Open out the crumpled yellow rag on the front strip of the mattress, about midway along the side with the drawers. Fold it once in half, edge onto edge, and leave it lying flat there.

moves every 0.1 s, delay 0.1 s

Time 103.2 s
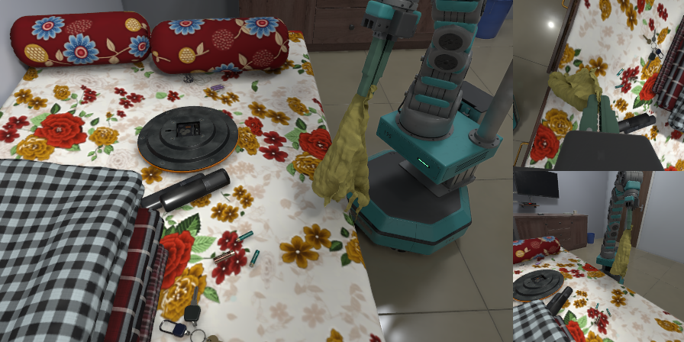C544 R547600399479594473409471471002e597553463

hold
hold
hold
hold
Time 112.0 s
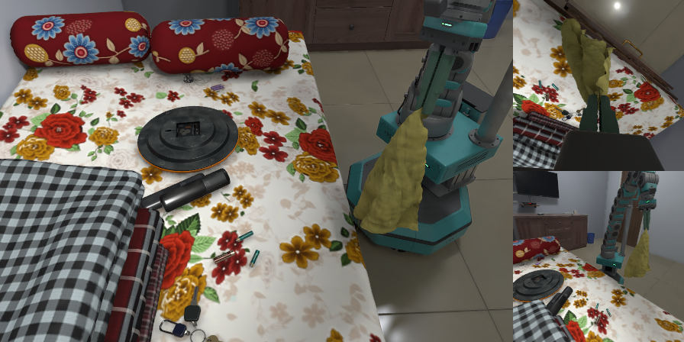C544 R569600386484594470558484420002e606553458

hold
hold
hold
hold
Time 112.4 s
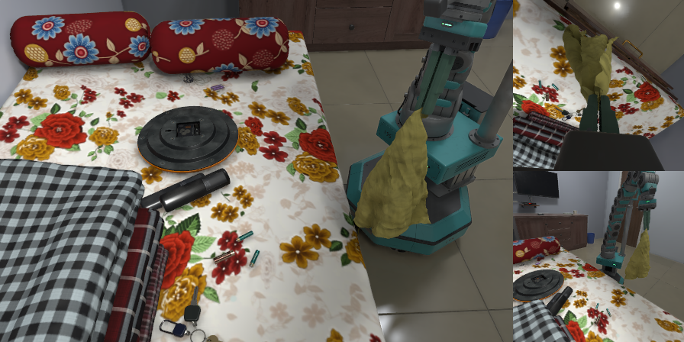C544 R569600386484594470558484420002e606553458

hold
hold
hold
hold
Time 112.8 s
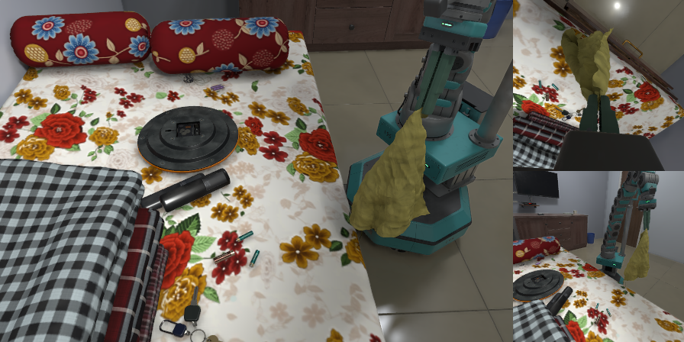C544 R569600386484594470558484420002e606553458

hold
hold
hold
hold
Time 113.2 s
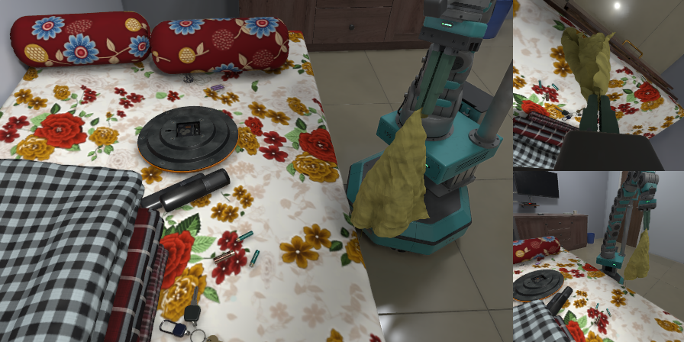C544 R569600386484594470558484420002e606553458

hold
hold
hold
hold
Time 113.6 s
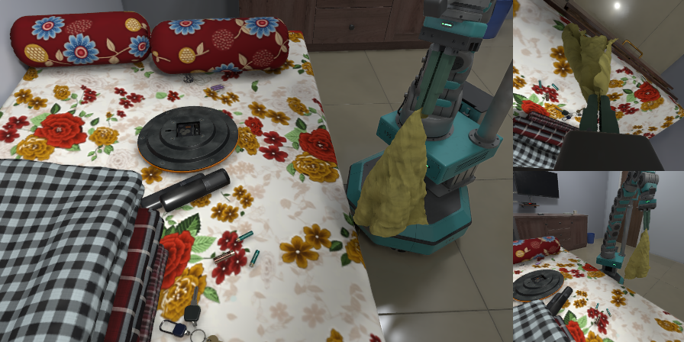C544 R569600386484594470558484420002e606553458

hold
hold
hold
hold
